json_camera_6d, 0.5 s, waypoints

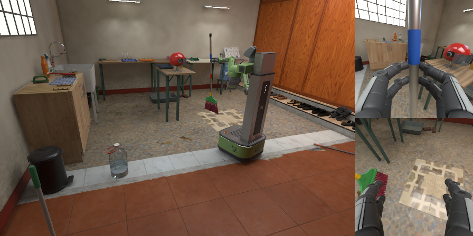R 794 -491 2852, -44 44 78, 79 -22 57, 126, tips 18 -74 147, 18 74 147, -18 74 147, -18 -74 147. L 440 -750 2597, -98 -1 21, 19 -47 86, 14, tips 18 15 146, 18 -16 146, -18 -15 146, -18 15 145. Base. Camera 1347, 2 -92 -39
{"right": {"position": [0.794, -0.491, 2.852], "rotation": [-0.423, -0.870, 0.252, 0.794, -0.221, 0.566], "gripper": 0.126, "thumb": [0.018, -0.074, 0.147], "index": [0.018, 0.074, 0.147], "middle": [-0.018, 0.074, 0.147], "ring": [-0.018, -0.074, 0.147]}, "left": {"position": [0.440, -0.750, 2.597], "rotation": [-0.086, -0.884, -0.460, 0.191, -0.468, 0.863], "gripper": 0.014, "thumb": [0.018, 0.015, 0.146], "index": [0.018, -0.016, 0.146], "middle": [-0.018, -0.015, 0.146], "ring": [-0.018, 0.015, 0.145]}, "base": [0.000, 0.000, 0.000]}

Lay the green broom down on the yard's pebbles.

{"right": {"position": [0.795, -0.491, 2.852], "rotation": [-0.423, -0.871, 0.252, 0.794, -0.222, 0.566], "gripper": 0.126, "thumb": [0.019, -0.074, 0.147], "index": [0.018, 0.074, 0.147], "middle": [-0.018, 0.075, 0.147], "ring": [-0.018, -0.074, 0.147]}, "left": {"position": [0.440, -0.751, 2.596], "rotation": [-0.089, -0.881, -0.464, 0.191, -0.472, 0.861], "gripper": 0.000, "thumb": [0.019, -0.012, 0.132], "index": [0.019, 0.021, 0.124], "middle": [-0.017, 0.021, 0.125], "ring": [-0.017, -0.019, 0.125]}, "base": [0.035, 0.112, -0.058]}
